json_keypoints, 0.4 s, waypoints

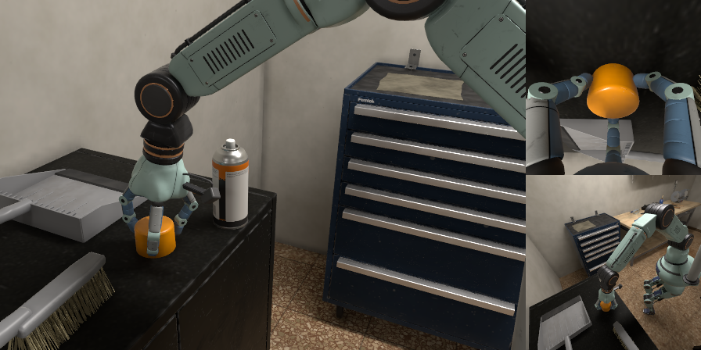R 411 468 27, 13 12 -98, -29 95 8, 59, tips 0 -38 146, 32 19 146, -32 19 145. Camera -284 550 462, 84 -33 -43, -35 -94 3
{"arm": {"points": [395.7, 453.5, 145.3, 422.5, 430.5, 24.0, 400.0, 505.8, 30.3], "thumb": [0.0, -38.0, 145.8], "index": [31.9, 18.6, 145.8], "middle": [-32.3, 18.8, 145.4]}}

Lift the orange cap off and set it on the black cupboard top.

{"arm": {"points": [395.9, 454.1, 143.4, 422.7, 429.8, 22.1, 399.8, 506.5, 28.3], "thumb": [0.0, -40.2, 145.9], "index": [34.0, 19.6, 145.8], "middle": [-34.5, 19.8, 145.5]}}
